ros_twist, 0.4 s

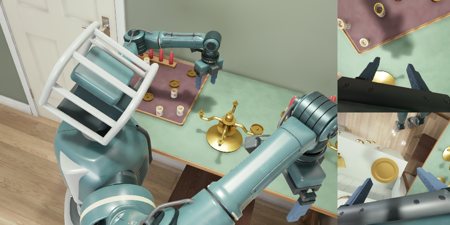R 372 -305 473, 0 0 -100, 0 100 0, 110. L 463 397 142, 0 0 -100, 94 34 0, 66. Base. Camera 58 -603 1040, 17 68 -71, 98 -20 4

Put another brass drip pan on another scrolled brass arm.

right_twist: {linear: {x: 0.000, y: 0.000, z: 0.000}, angular: {x: 0.00, y: 0.00, z: 0.00}}
right_gripper: {position: 0.110}
left_twist: {linear: {x: -0.107, y: 0.196, z: -0.068}, angular: {x: 0.00, y: 0.00, z: -0.11}}
left_gripper: {position: 0.066}
cmd_vel: {linear: {x: 0.000, y: 0.000}, angular: {z: 0.000}}
